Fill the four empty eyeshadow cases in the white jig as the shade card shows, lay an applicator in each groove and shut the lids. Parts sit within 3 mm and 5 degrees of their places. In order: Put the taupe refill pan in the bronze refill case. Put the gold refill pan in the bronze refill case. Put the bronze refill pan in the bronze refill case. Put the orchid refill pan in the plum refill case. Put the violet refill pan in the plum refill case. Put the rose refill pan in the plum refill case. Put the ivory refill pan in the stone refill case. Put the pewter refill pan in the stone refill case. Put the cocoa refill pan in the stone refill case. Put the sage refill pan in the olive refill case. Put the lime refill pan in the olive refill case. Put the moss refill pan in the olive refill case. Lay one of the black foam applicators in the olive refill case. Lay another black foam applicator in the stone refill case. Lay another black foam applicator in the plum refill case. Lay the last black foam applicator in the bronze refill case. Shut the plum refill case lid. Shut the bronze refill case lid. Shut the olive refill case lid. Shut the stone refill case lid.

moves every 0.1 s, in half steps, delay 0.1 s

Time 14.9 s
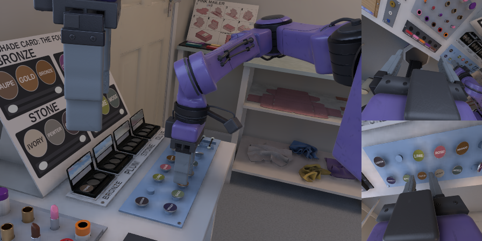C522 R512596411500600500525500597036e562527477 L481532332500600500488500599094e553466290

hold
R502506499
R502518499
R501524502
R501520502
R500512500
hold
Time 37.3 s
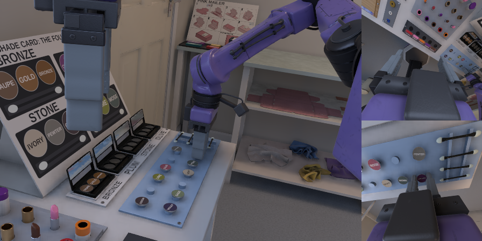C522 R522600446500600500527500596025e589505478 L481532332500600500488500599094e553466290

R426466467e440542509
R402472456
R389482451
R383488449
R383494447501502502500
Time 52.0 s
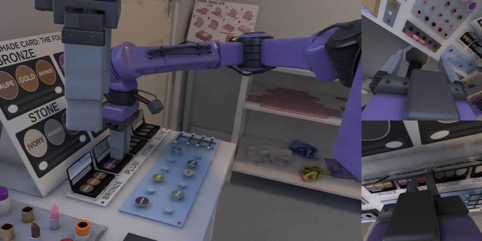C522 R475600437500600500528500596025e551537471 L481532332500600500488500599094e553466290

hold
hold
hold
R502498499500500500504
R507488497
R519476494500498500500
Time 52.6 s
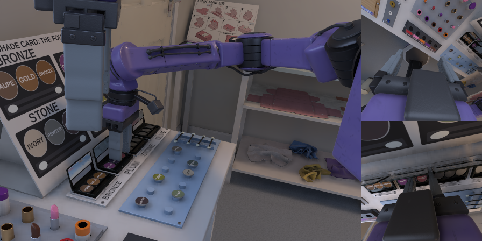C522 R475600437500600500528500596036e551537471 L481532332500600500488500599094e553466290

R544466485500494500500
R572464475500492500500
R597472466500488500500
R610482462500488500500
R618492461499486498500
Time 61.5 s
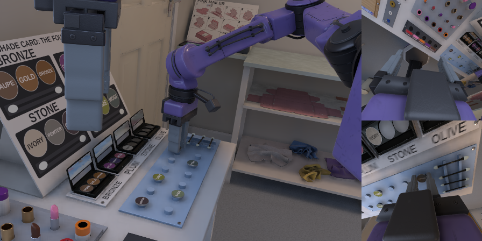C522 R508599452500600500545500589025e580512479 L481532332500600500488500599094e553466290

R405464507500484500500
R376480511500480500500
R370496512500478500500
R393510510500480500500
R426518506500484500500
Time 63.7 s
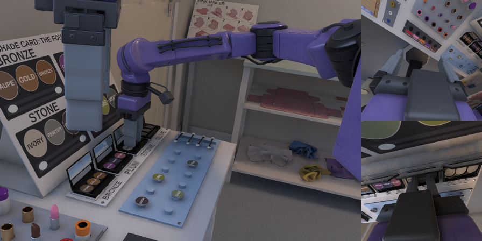C522 R480600454500600500530499596025e560530476 L481532332500600500488500599094e553466290

hold
R501498497500500500504
R503486488
R507474471
R513468440500498500500
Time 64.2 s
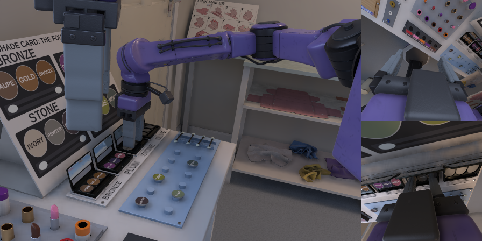C522 R480599454500600500529499596036e560530476 L481532332500600500488500599094e553466290

R518468407500496500500
R524474380500494500500e481514491
R527482368500494500500e472524486
R527490363500492500500e462532479
R528494361500492500500e456534476
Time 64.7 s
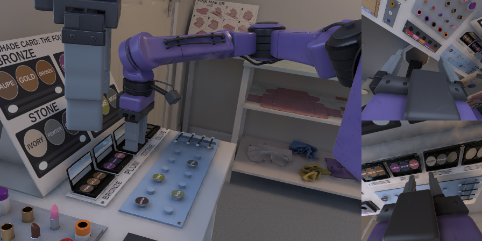C522 R484593435500600501527499596036e557531475 L481532332500600500488500599094e553466290

R528498361500492500500e449538468
R528502361498492501500e443540460
R527508363e440542454
R525512373499494498500e441542452
R520516397
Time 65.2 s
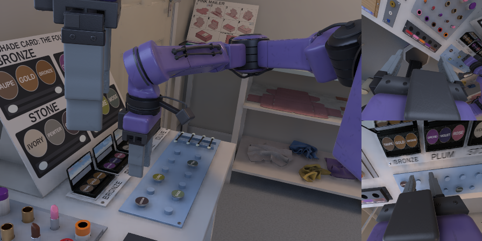C522 R489593407500600501522500598036e547539468 L481531332500600500488500599094e553466290

R516516427500496500500
R508512459
hold
hold
hold
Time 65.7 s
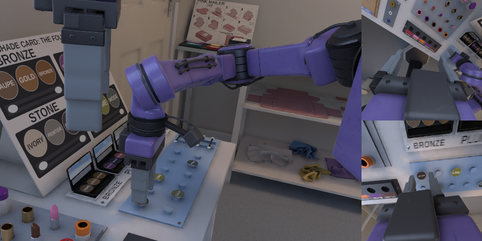C522 R492596392500600501520499598036e540544461 L481532332500600500488500599094e553466290

hold
R500510500
R502520499
R502524499
R502518499
R500510500
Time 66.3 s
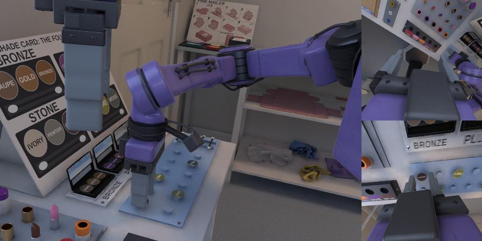C522 R492599392500600500520500598036e540545461 L481532332500600500488500599094e553466290

hold
hold
R500500500500500500487
hold
hold
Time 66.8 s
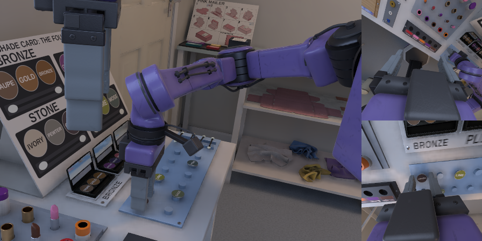C522 R492600392500600500520500598034e540545461 L481532332500600500488500599094e553466290

hold
hold
R500500500500500500497
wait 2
R500488509
R497476523
R492468556e528478529
R486468587
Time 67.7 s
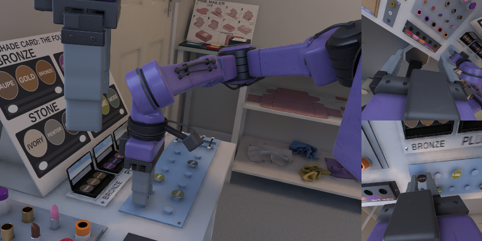C522 R492598394500600500519500598025e540544462 L481532332500600500488500599094e553466290

R483474610499502498500
R481480624500504500500
R480486629500506500500
R479490632500506500500
R479494632500506500500
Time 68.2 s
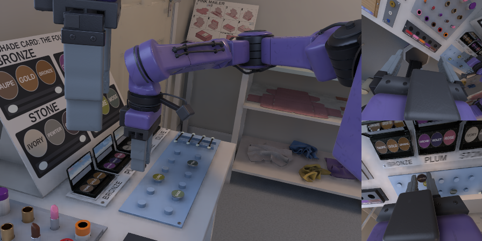C522 R488593417500600500522500598025e551536471 L481532332500600500488500599094e553466290

R479498632500506500500
R479502632502506499500
R481504631502506499500
R481508626502506499500
R483512619
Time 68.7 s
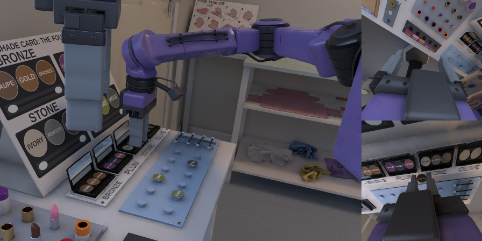C522 R484593444501600500526500597025e560528476 L481532332500600500488500599094e553466290

R486514596501504502500
R490514568
R495510537
hold
hold
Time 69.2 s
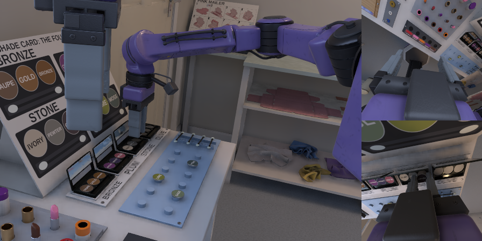C522 R482596461500600500528500596025e563527477 L481531332500600500488500599094e553466290

hold
hold
R502510499
R501518497
R501522497
R499518498
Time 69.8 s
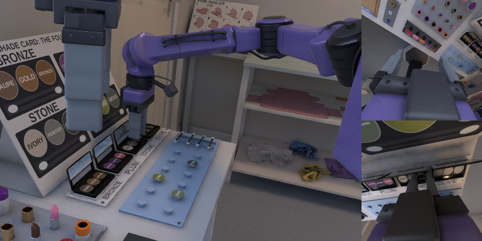C522 R482598461500600500528500596025e563527477 L481531332500600500488500599094e553466290

R500512500
hold
hold
hold
R500500500500500500507
hold
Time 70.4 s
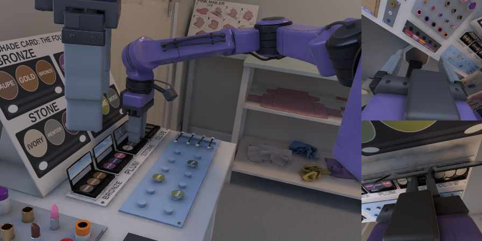C522 R482600461500600500528500596025e562528477 L481532332500600500488500599094e553466290

hold
hold
R501496497500500500504
R506486489
R514474472
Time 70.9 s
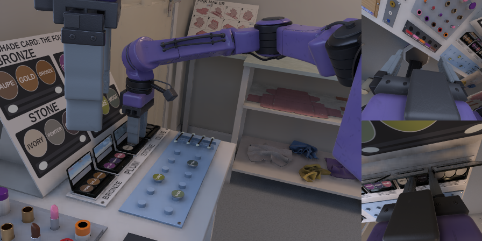C522 R482600461500600500528500596036e562528477 L481532332500600500488500599094e553466290

R528468440500502500500
R543468409500504500500
R554474384500506500500
R560480373499506498500
R562490368499506498500
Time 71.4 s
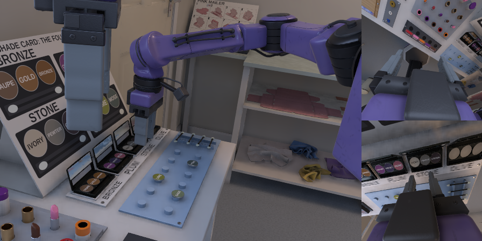C522 R489594445499600501530500595036e565525478 L481532332500600500488500599094e553466290

R561496366499506498500
R563500365499506498500
R564502367499506498500
R563506370e457536482
R558512378498504501500
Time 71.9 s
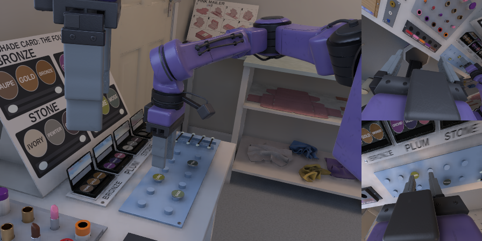C522 R501593418500600501534499594036e561527476 L481532332500600500488500599094e553466290

R546516401498504501500
R534516428
R519512459
hold
hold
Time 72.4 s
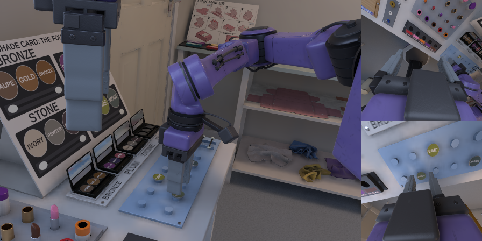C522 R509596401500600500536500593036e553534472 L481532332500600500488500599094e553466290

hold
hold
R500512500
R502522499
R502524499
R500516500
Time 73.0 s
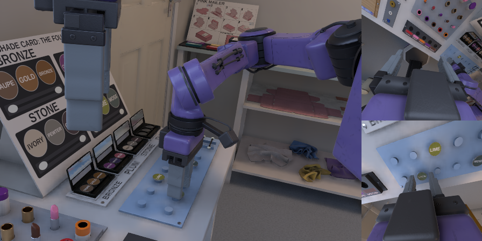C522 R509598401500600500536500593036e553535472 L481532332500600500488500599094e553466290

R500508500
hold
hold
R500500500500500500487
hold
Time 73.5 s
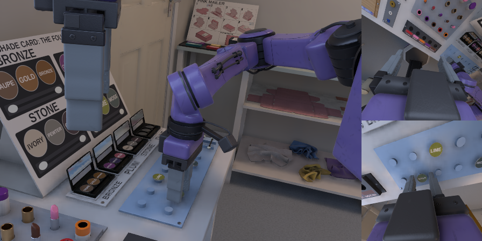C522 R509600401500600500536500593036e553535472 L481532332500600500488500599094e553466290

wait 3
R500500500500500500497
hold
hold
R497488512
R491476528
R478468560
R470468590
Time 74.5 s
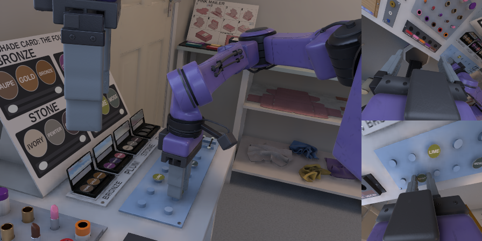C522 R509598402500600500536500593025e554534473 L481532332500600500488500599094e553466290

R461474614500498500500
R457480626500496500500
R455486631
R454492634502494499500
R454496634502494499500
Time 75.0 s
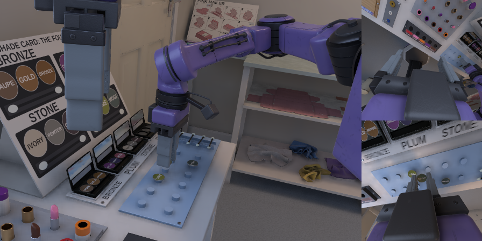C522 R501593424500600500534500594025e565525478 L481532332500600500488500599094e553466290

R454498634500494500500
R454502634500494500500
R454504634
R454508629503494501500
R457510622
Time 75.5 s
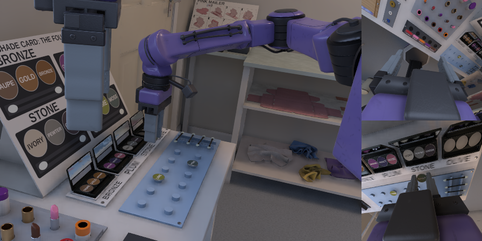C522 R492593452501600499530500595025e569522479 L481531332500600500488500599094e553466290

R467514598503496501500
R476516570
R487512539
hold
R498502505
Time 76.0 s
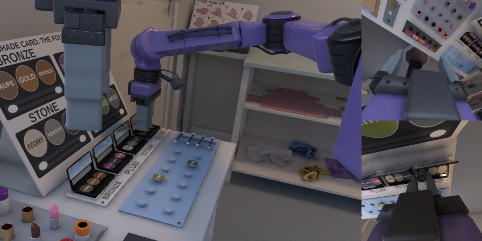C522 R485596471500600500528500596025e567524478 L481532332500600500488500599094e553466290

hold
hold
R500508500500498500500
R499518498
R501520497
R501518497500498500500
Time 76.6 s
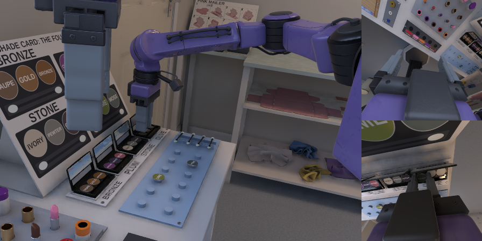C522 R485597472500600500528500596025e567524478 L481531332500600500488500599094e553466290

R500510500
R500506500
hold
hold
hold
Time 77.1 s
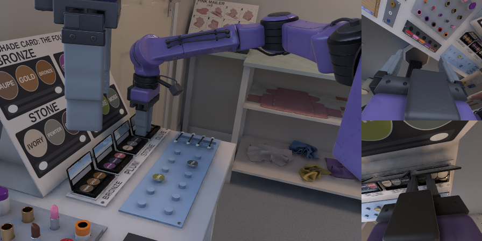C522 R485600472500600500527500596025e566525478 L481532332500600500488500599094e553466290

hold
hold
R501500502
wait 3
R500500500500500500507
hold
hold
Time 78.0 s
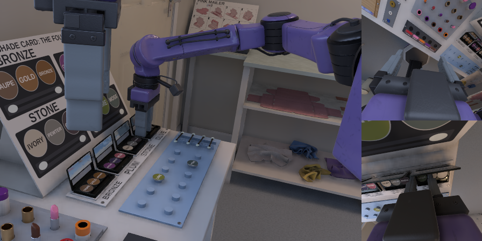C522 R485600472500600500527500596032e566525478 L481532332500600500488500599094e553466290

hold
R501496497500500500504
R502486490
R507474475500502500500
R513468446500504500500
R520468417500506500500
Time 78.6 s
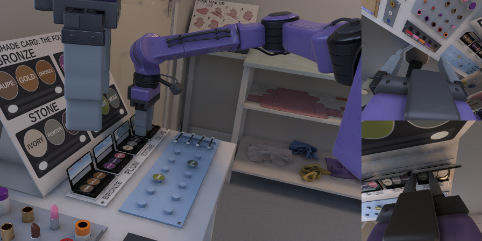C522 R485598471500600500527500596036e567524478 L481532332500600500488500599094e553466290

R526474390500506500500
R529480378500506500500
R531488373500508500500
R532494370497508499500
R534500369497508499500
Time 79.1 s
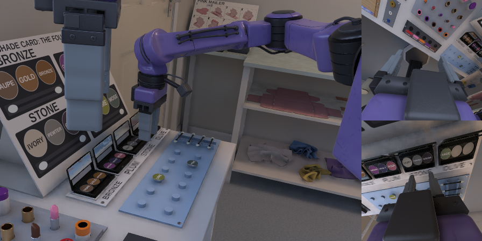C522 R490593450500600501531499595036e568523478 L481532332500600500488500599094e553466290

R534504369497508499500
R532508374500508500500
R529512382
R522516407500504500500e460526485
R517516435
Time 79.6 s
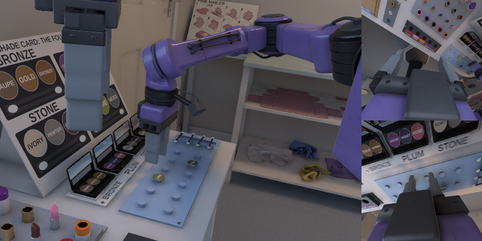C522 R497594424500600501537499593036e561526476 L481532332500600500488500599094e553466290

R510512463
hold
hold
hold
hold
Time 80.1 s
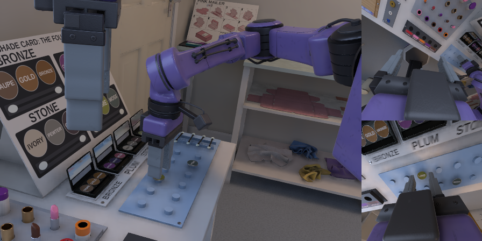C522 R499596415500600500537500593036e557529474 L481531332500600500488500599094e553466290

R501512502
R501522502
R503524501
R500518500
hold
hold
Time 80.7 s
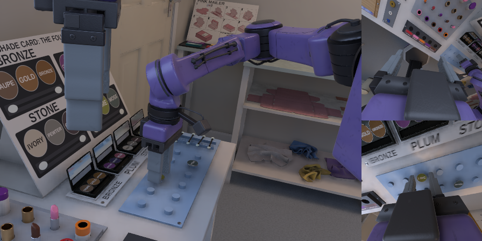C522 R499599415500600500537500593036e556530474 L481532332500600500488500599094e553466290

hold
R500500500500502500487
hold
hold
hold
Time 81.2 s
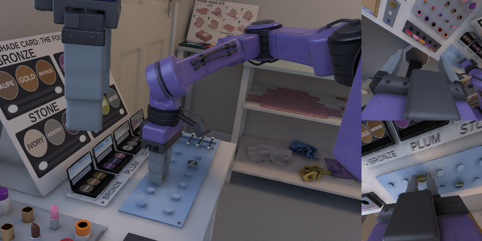C522 R499600415500600500538500592025e556530474 L481532332500600500488500599094e553466290

R502500499500500500497
hold
hold
R500500500
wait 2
R497486512
R495474528
R488466562500498500500
R482466593500496500500
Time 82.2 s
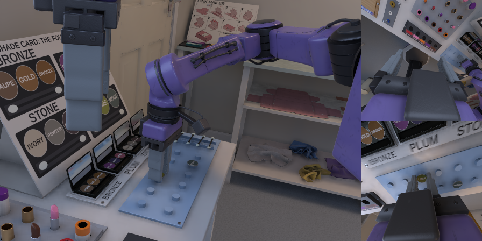C522 R499598417500600500538500592025e557529475 L481532332500600500488500599094e553466290

R476472620
R474480634500494500500
R473488641500494500500
R473494641500492500500
R473500643500492500500
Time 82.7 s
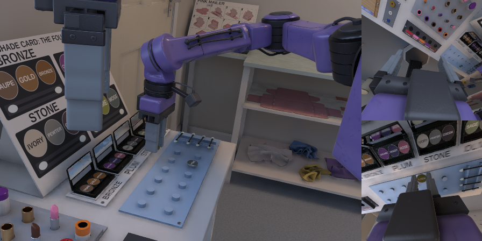C522 R494593440500600500535500594025e567524478 L481532332500600500488500599094e553466290

R474502640500492500500
R475508638500492500500
R476510629502494499500
R481514605503494501500
R485514574
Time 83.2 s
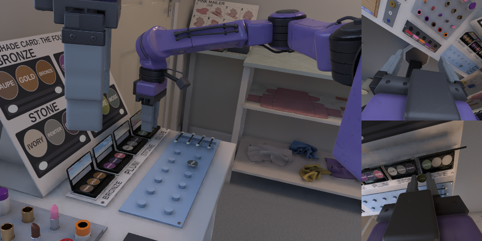C522 R489594468501600499530501595025e570523479 L481531332500600500488500599094e553466290

R492512541
hold
hold
hold
R500510500
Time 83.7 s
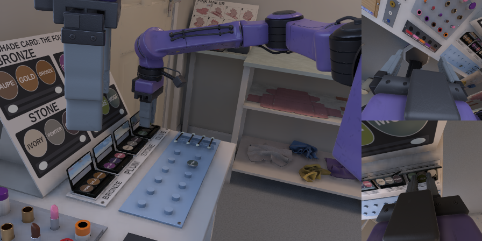C522 R487596478500600500528500596025e569523479 L481531332500600500488500599094e553466290

R500518500500498500500
R500522500
R500518500
hold
R500506500
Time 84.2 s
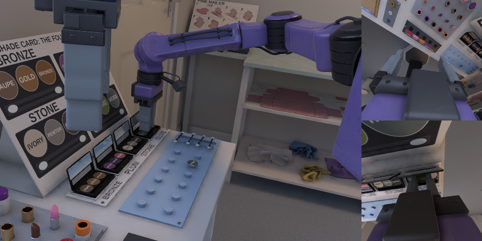C522 R487599478500600500527500596025e568524478 L481532332500600500488500599094e553466290

hold
hold
hold
R502500499500500500507
hold
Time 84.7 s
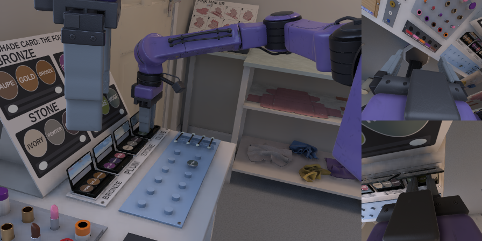C522 R487600478500600500527500596027e568524478 L481532332500600500488500599094e553466290

R502496499500500500504
R507484490500502500500
R515472476500504500500
R537466446500508500500
R558466418500510500500
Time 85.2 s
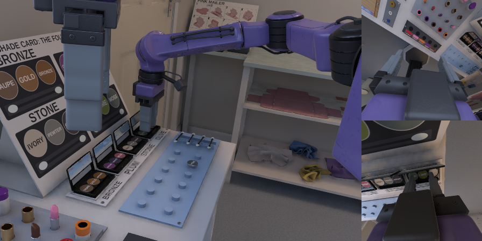C522 R488597476500600500529500596036e569523479 L481532332500600500488500599094e553466290

R575474397500514500500
R583482385500516500500
R587492381499518498500
R586500379499518498500
R585508381499516498500
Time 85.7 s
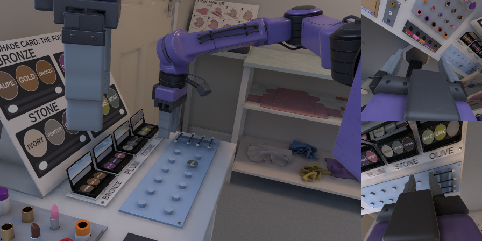C522 R503593455499600501538500592036e581519480 L481531332500600500488500599094e553466290

R580512388497514499500
R564516408497510499500
R547518433497508499500
R527514462
hold
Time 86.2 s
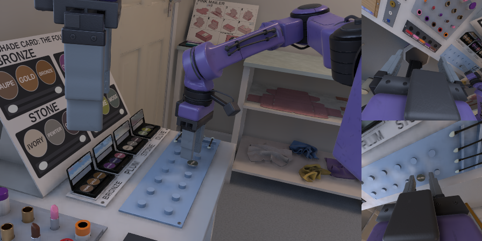C522 R517596436499600500546500589036e585518480 L481531332500600500488500599094e553466290

hold
hold
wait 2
R502512499
R502522499
R502524499
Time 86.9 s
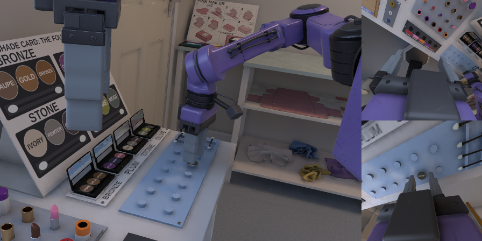C522 R518596434500600500547500588036e585518480 L481532332500600500488500599094e553466290

R500518500
hold
hold
hold
R500500500500500500487
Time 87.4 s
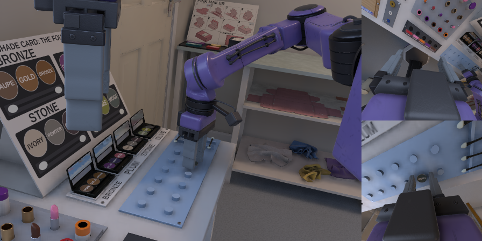C522 R518600434500600500547500589036e583519480 L481532332500600500488500599094e553466290

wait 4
R500500500500500500497
hold
hold
R497486508e501492497
R489474520
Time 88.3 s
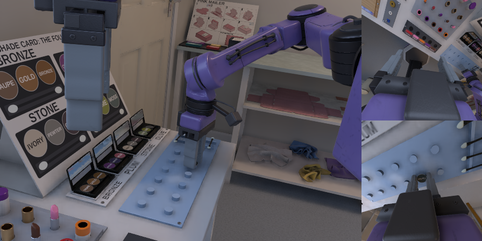C522 R518600434500600500546500589025e583519480 L481532332500600500488500599094e553466290

R473466547502498499500
R456466574500496500500
R444474595500492500500
R436480607500488500500
R434488612500486500500
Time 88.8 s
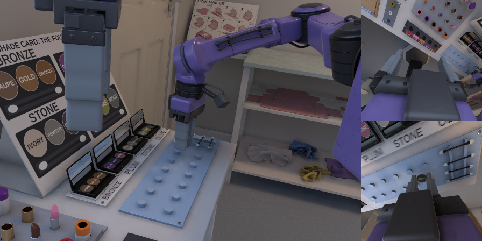C522 R511594447500600500544500590025e585517480 L481532332500600500488500599094e553466290

R433492615500484500500
R434498617500484500500
R434504617503484501500
R436508612503486501500
R440512603503486501500
